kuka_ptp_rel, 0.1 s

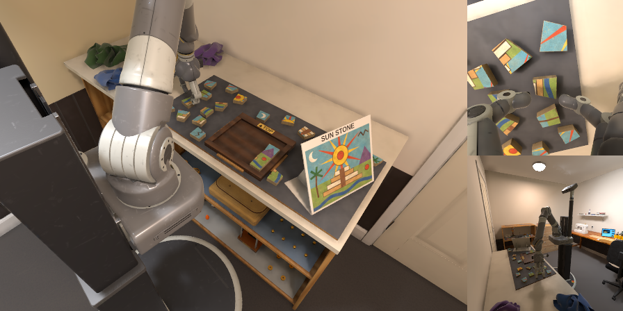R joints -36 43 13 98 -23 44 -37, 458 424 854, 1 5 -100, 17 99 5, 45, tips 0 -35 158, 30 125 157, 0 33 160, -30 125 157. Torso joints 764. Base. Camera -64 -411 1570, 46 49 -74, 75 -66 3

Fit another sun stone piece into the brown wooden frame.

PTP_REL {A1 -0.33, A2 0.97, A3 -0.23, A4 -0.20, A5 -0.17, A6 -0.86, A7 0.21}
GRIP(45.1)
